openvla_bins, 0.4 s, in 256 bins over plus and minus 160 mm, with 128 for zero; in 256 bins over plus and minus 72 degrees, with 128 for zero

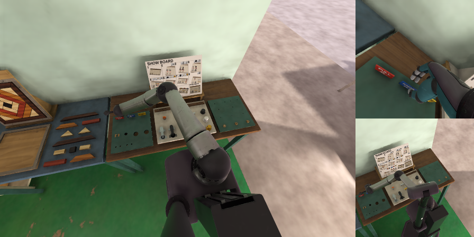R -383 -38 968, 0 50 87, -20 -85 49, 25, tips 15 27 124, 24 67 125, 6 67 125, -10 40 66, -22 39 60. Base. Head -12 60. Camera 1751, 0 -50 -87

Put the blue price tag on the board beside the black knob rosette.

128 134 141 128 128 128 42 128 131 128 128 124 128 128 124 128 128 128 128 128 128 128 128 128 128 128 128
